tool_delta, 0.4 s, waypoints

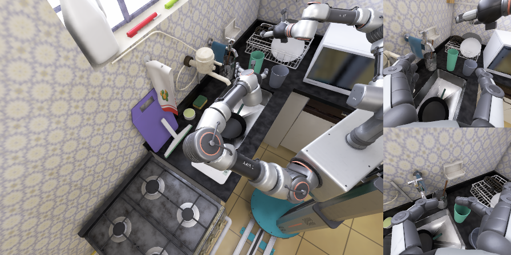R 340 628 983, -48 42 77, 84 -1 53, 30, tips 0 -25 129, 23 102 129, 0 23 131, -23 102 129. L 231 671 738, 20 28 94, 98 0 -20, 121, tips 0 70 145, 23 -69 147, 0 -69 147, -23 -69 147. Base. Camera 1070, -8 84 53, 100 9 0

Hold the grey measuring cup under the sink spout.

R499499500500500500501t500500500i500500500m500500500r500500500 L438579601483499505501t500501500i500500500m500500500r500500500 B500500500
